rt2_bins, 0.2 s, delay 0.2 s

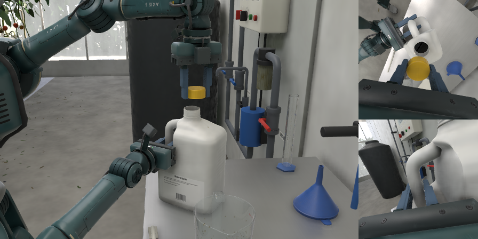R 511 107 157, 55 83 1, 83 -55 0, 24. L 567 29 316, -1 -2 -100, 96 28 -1, 46. Camera 477 -786 537, 6 94 -33, 100 -6 0

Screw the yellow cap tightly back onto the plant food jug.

0 128 128 128 128 128 128 254 128 128 128 128 128 128 171
